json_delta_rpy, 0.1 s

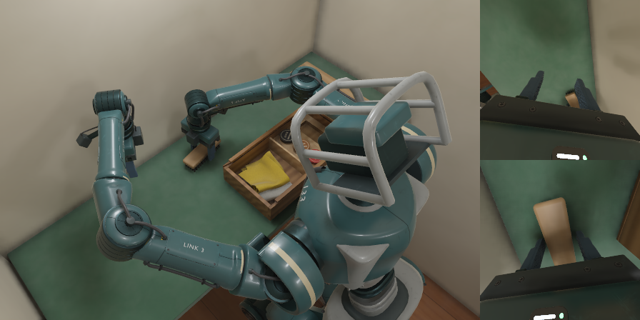R 528 35 29, 3 0 -100, -99 -16 -3, 61. L 523 261 183, 0 1 -100, 86 -51 0, 61. Base. Camera -132 481 1013, 45 -41 -80, -69 -72 -2

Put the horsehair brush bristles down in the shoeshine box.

{"right": {"grip": 0.19}}
